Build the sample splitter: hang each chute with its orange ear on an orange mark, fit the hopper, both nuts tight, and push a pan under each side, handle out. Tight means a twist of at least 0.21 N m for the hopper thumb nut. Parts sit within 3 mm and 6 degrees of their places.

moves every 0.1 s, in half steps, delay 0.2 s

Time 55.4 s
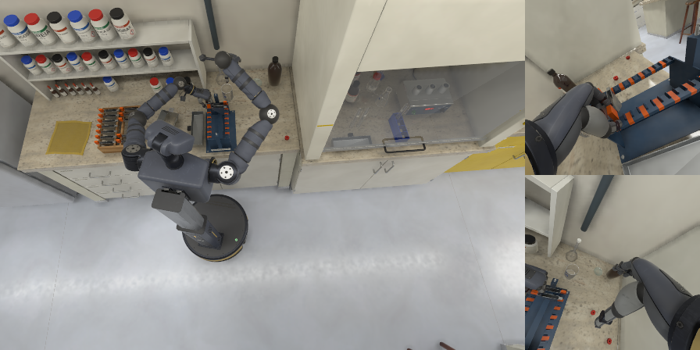C570 R458805502500600500518500598096t515488623i521606624m504606625r487607622l472604602e508794431 L418884503519597482402518493010t515471625i515438626m507456564r490457558l478459552e328851459

L497506503504500494500
L496508506503500492500
L497510508503498492500
L499510507
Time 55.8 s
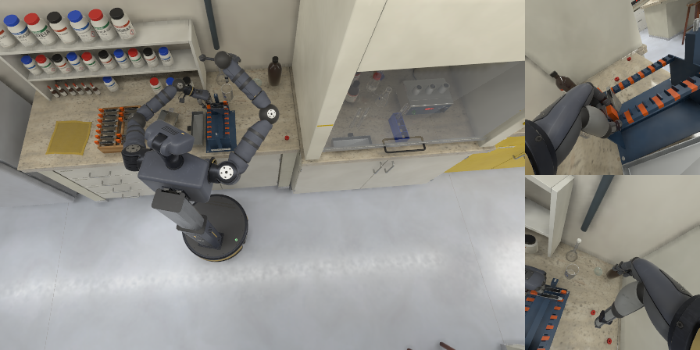C570 R458805502500600500518500598096t515488623i521606624m504606625r487607622l472604602e508794431 L417886502523596484403522494010t515471625i515438626m507456564r490457558l478459552e326853458

L501516502502500499500
L503520501
L503522501
hold
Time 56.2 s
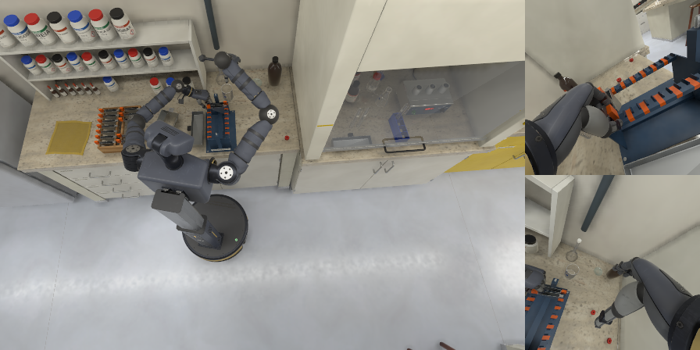C570 R458804502500600500518500598096t515488623i521606624m504606625r487607622l472604602e508794431 L417886503526595486404525493009t517470625i515437626m507456564r490457558l478459552e326855457

L505522502t497492498i502509498
hold
L504522500t498493498i502510497
hold
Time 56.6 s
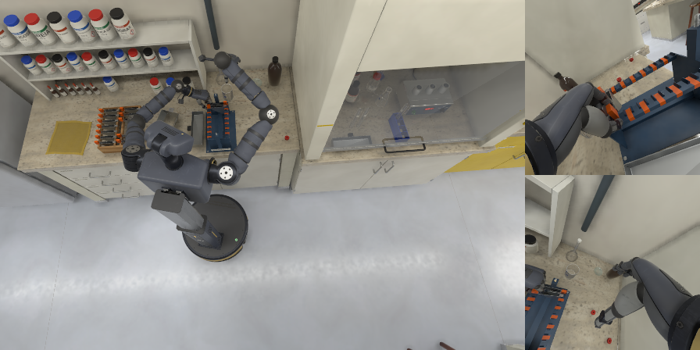C570 R458804501500600500518500598096t515488623i521606624m504606625r487607622l472604602e508794431 L417886504526596486403525493009t518469624i515436626m507456564r490457558l478459552e326855457

hold
hold
hold
L504508494
L504494489
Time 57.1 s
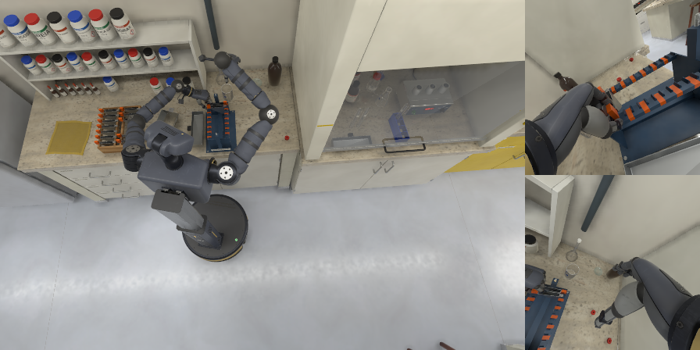C570 R458804502500600500518500598096t515488623i521606624m504606625r487607622l472604602e508794431 L417887504526596486403525493008t518470624i516437626m507456564r490457558l478459552e326855457

L503488492
L500484496
Lt501490498i500506499
hold
